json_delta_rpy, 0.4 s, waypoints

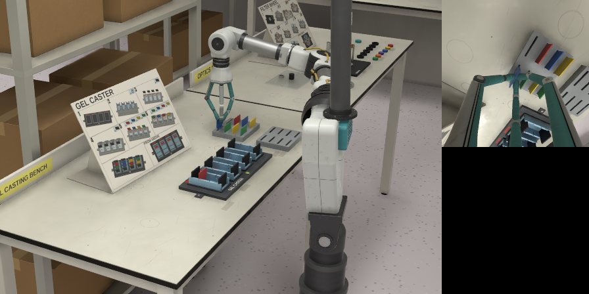R 480 -587 957, 0 0 -100, -98 19 0, 0, tips 0 -6 198, 4 4 199, -3 4 199. Base. Camera -172 1802 1953, 24 -88 -41, -96 -27 1

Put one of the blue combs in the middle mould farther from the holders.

{"arm": {"position": {"x": -14.3, "y": 59.8, "z": 41.5}, "rotation": {"roll": 0.5, "pitch": 0.1, "yaw": -0.1}, "grip": 0.25, "thumb": {"thumb_x": 0.0, "thumb_y": 26.5, "thumb_z": -12.3}, "index": {"index_x": -32.1, "index_y": -20.1, "index_z": -19.6}, "middle": {"middle_x": 31.2, "middle_y": -20.1, "middle_z": -19.5}}, "base": {"forward": 0.1, "left": -0.2, "turn_left": 0.0}}
